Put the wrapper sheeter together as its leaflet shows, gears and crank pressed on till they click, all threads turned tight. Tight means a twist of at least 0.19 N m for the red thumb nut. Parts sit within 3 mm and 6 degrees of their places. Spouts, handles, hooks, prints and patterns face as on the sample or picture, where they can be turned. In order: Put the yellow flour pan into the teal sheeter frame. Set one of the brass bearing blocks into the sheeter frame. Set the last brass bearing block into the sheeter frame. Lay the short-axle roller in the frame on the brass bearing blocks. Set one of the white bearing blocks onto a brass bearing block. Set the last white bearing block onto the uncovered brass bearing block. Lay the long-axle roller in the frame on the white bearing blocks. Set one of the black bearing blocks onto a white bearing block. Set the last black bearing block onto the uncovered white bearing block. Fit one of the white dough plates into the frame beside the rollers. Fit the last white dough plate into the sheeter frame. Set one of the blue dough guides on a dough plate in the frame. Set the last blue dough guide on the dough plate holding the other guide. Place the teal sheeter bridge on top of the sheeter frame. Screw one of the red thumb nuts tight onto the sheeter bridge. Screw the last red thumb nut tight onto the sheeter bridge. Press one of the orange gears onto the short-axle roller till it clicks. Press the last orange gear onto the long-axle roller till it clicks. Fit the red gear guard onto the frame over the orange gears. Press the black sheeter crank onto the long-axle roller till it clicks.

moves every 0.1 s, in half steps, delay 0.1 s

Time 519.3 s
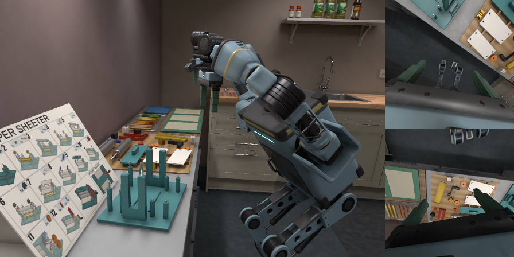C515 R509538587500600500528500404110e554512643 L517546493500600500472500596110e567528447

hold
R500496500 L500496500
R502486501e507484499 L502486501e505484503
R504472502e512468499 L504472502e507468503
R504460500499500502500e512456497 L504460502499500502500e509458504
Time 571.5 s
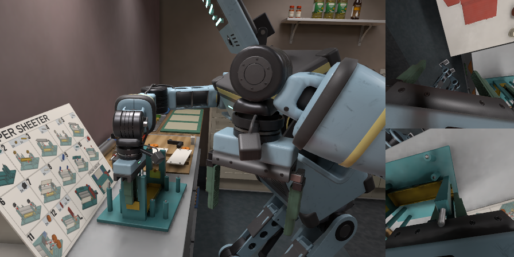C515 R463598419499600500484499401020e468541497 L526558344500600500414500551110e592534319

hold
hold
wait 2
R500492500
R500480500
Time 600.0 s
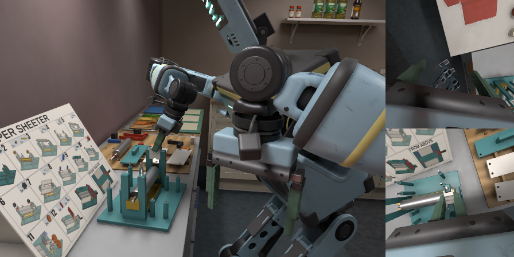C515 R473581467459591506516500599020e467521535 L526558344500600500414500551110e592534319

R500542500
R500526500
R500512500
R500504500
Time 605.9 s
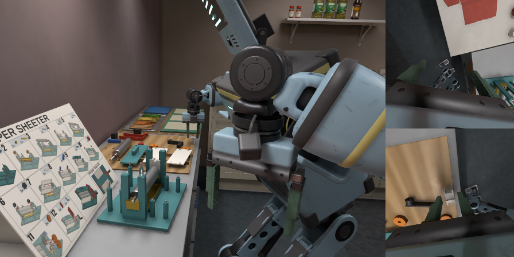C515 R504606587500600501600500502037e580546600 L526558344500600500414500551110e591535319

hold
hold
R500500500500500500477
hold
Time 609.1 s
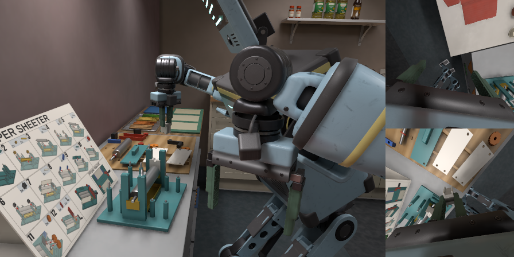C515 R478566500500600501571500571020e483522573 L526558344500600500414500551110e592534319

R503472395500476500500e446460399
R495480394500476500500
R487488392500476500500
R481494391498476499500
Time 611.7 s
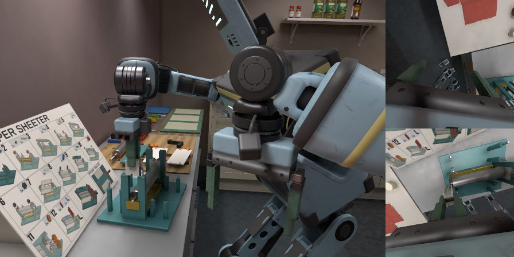C515 R466571419500600500516500599020e470522496 L526558344500600500414500551110e592534319

R500542500
R500556500500500500500e496518498
R500560500e496522498
R500558500
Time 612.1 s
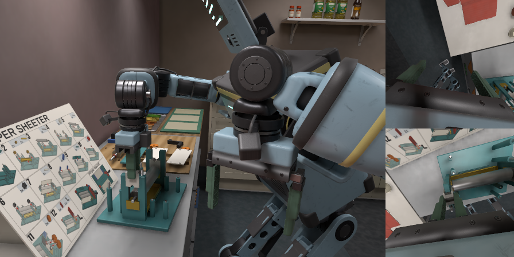C515 R465583419499600500516500599020e469527496 L526558344500600500414500551110e592534319

R500550500
R500530500
R500516500
hold
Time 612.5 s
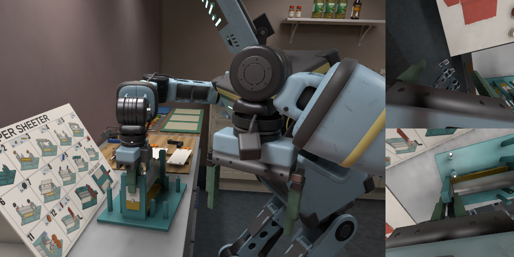C515 R465590419499600500516500599020e469531496 L526558344500600500414500551110e592534319

hold
hold
R500500500
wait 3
R500500500500500500510
R500500500500500500506
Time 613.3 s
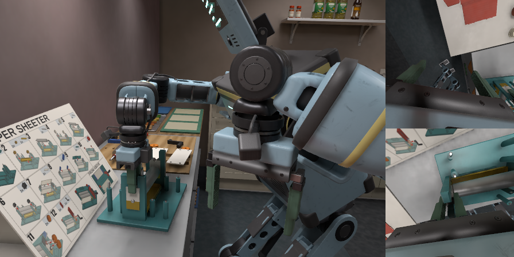C515 R465590419499600500516500599026e469531496 L526558344500600500414500551110e592534319

hold
hold
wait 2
R500490500
R500478500
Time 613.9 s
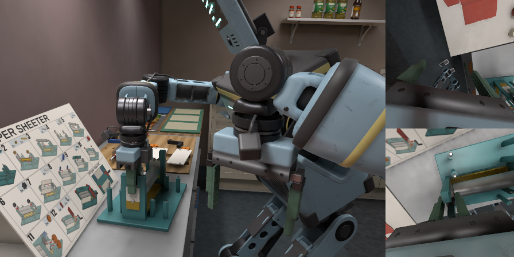C515 R465590419499600500516500599026e469531496 L526558344500600500414500551110e592534319

R500456500
R498438504500502500530
R494434517500506500500
R489440532500510500500
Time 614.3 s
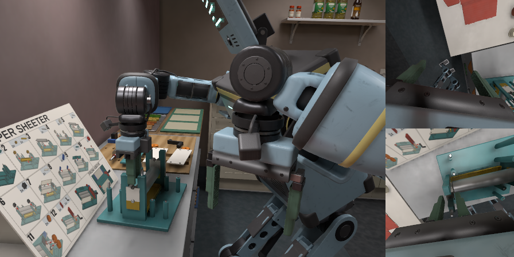C515 R465581419499600500516501599033e469526497 L526558344500600500414500551110e592534319

R482458556500516500500
R475476577500524500500
R470490592500528500500
R468494600501530498500
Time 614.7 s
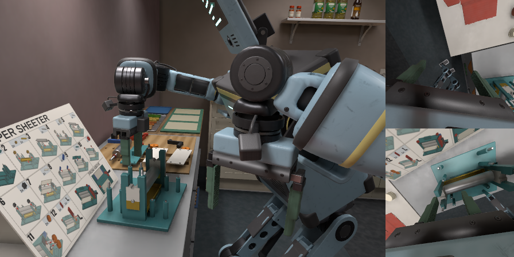C515 R461571433499600499531501595056e466521513 L526558344500600500414500551110e592534319

R467496602501532498500
R467496602500532500500
R467496602500530500500
R467496602501530498500e515496591
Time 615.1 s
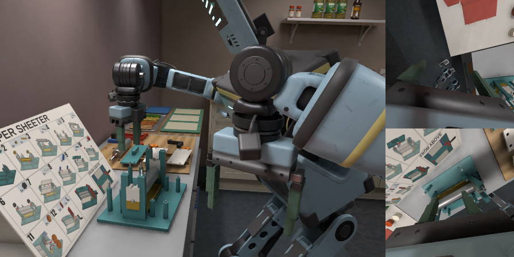C515 R454570452499600499550501587056e466521529 L526558344500600500414500551110e592534319

R467496602503532499500
R466496601503532499500
R466502599500530500500
R468508600500530500500
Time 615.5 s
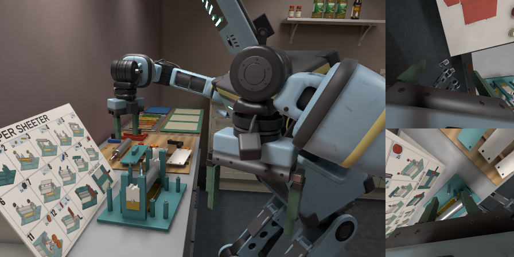C515 R447569475499600500569501572056e470522549 L526558344500600500414500551110e592535319

R468518600501532498500
R467528597501532498500
R468536596502532501500e533520562
R468538596502532501500e536516559
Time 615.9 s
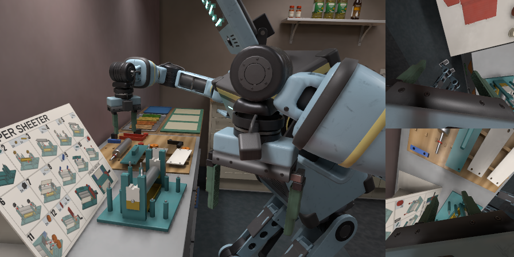C515 R440573496500600500584500554056e476526565 L526558344500600500414500551110e592535319

R470540596500532500500e533518551
R469542598500532500500
R467540597500532500500
R467540597500532500500
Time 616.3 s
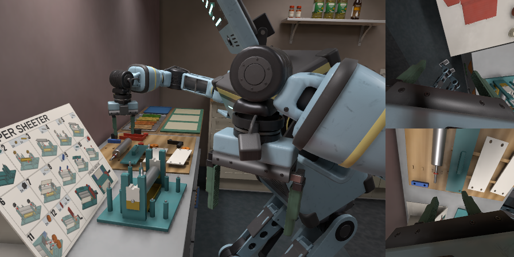C515 R433582518500600500595500532056e484530577 L526558344500600500414500551110e592534319

R468540596502532501500
R469540594502532501500
R472536587500528500500
R476530575500524500500
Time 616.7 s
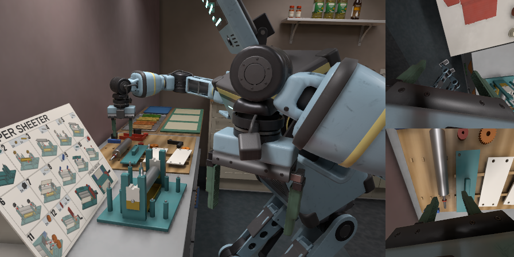C515 R426591539500600500600500508056e490535583 L526558344500600500414500551110e592534319

R482522553502518501500e505498504
R489514532502512501500e505496504
R493506514
hold
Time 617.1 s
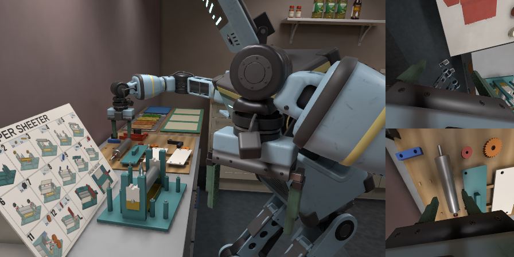C515 R422596551500600500600500494056e491535585 L526558344500600500414500551110e592534319

hold
hold
R501508498
R501518498
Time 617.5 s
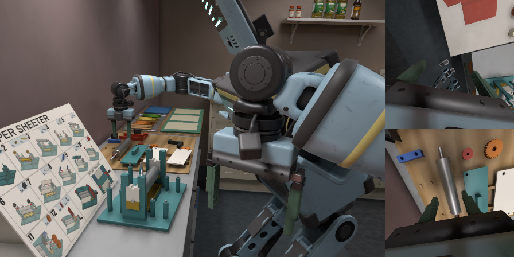C515 R422596552500600500600500494056e492536585 L526558344500600500414500551110e591535319

R503536499
R500550500
R500552500
R500546500
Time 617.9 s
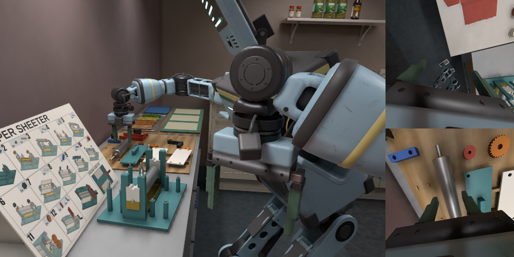C515 R422603552500600500600500494056e491538585 L526558344500600500414500551110e591535319

R500534500
R500520500
hold
R500502500
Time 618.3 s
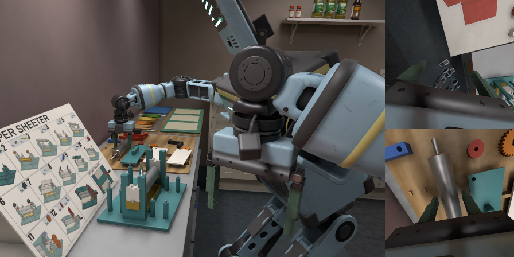C515 R422611552500600500600500494056e491540584 L526558344500600500414500551110e591535319

R500500500498500499472
hold
hold
hold
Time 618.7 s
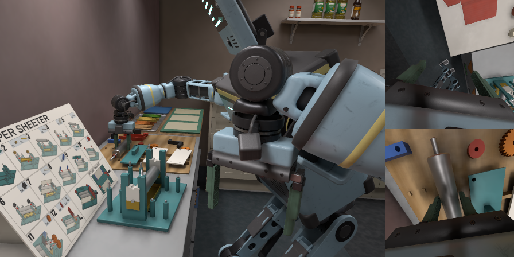C515 R422611552500600500600500494039e491540584 L526558344500600500414500551110e591535319

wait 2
R501490498
R501480498500498500500
R502462492501492503500
R505450485499486502500
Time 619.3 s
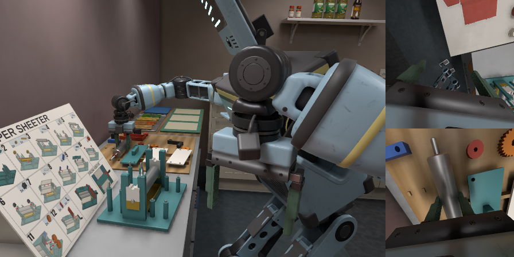C515 R422610552501600500600499494039e491540585 L526558344500600500414500551110e591535319

R509440476499478502500
R513442468500470500500
R515448463500466500500
R516452461500464500500
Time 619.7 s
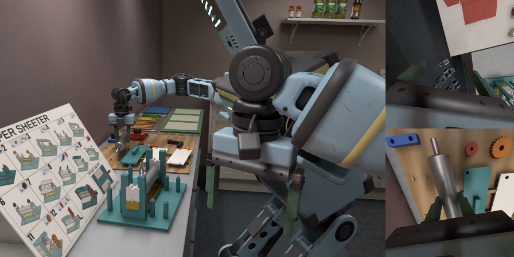C515 R424600547500600500599500511039e491537585 L526558344500600500414500551110e591535319

R517454464500462500500e497482496
R517454464500462500500e494480493
R516454461500464500500e493484492
R516454461500464500500e493486492
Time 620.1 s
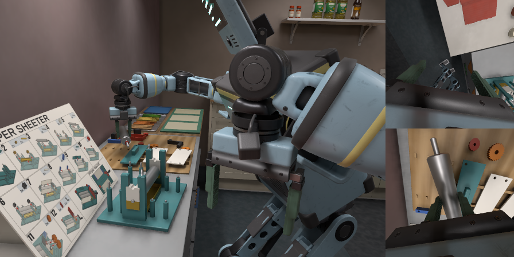C515 R428589538500600500591500541039e490533584 L526558344500600500414500551110e592534319

R518456462500464500500e493486492
R517452464498464499500e493486492
R517454464500464500500e492486489
R516454461500462500500e489482486
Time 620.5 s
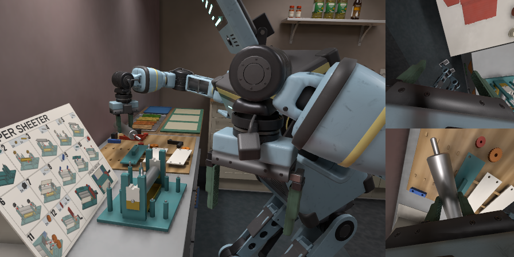C515 R431582531500600500578500562039e489531582 L526558344500600500414500551110e592534319

R516454461500462500500e489484486
R516454461500464500500e491482487
R518454462500464500500e488482483
R517454464500464500500e490478484
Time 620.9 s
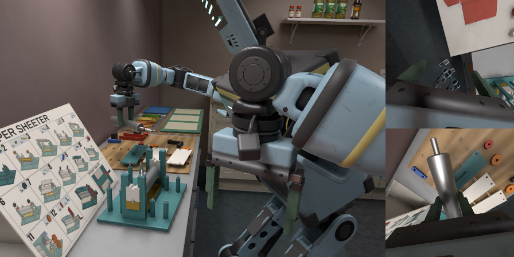C515 R435573522500600500558500582039e486528579 L526558344500600500414500551110e592535319

R519462460500464500500
R518468458500464500500
R520478452500462500500
R521486450498462499500
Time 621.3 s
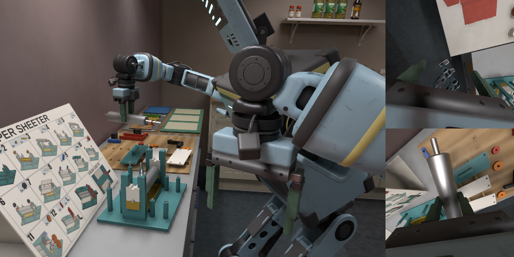C515 R439565513500600500529500596039e483524574 L526558344500600500414500551110e592534319

R524494449500464500500
R523496447500464500500
R524496445500462500500
R526496446500462500500
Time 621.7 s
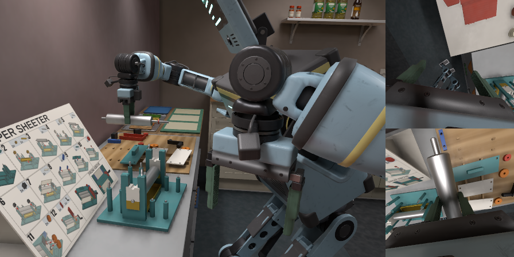C515 R443565503500600500505500600039e480524570 L526558344500600500414500551110e592534319

R526496446500462500500
R525494448498464499500e483488465
R523496447498464499500
R523496447500462500500
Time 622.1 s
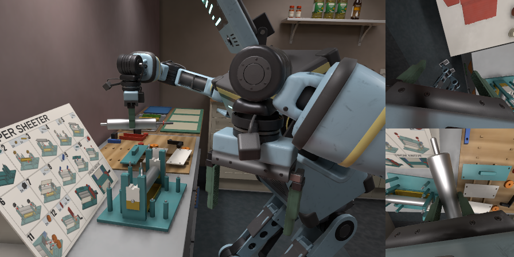C515 R449565491500600500476500597039e475523562 L526558344500600500414500551110e592534319

R523496447500462500500
R525496448500462500500
R525496448500462500500
R523496447500464500500
